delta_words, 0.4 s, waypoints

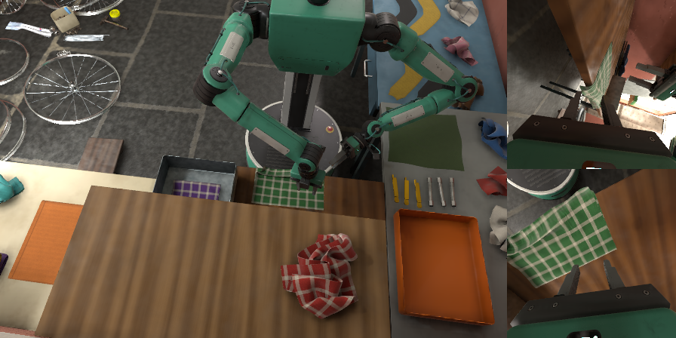R 183 1176 538, 8 99 -8, 92 -10 -37, 47. L 310 1255 686, -74 37 -55, -30 -93 -22, 38. Base. Camera 1277, -1 88 47, 100 1 0

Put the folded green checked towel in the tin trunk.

R right 36 down 3 near 31 tipaway 4 ccw 13 tipleft 5 L right 0 B500500500
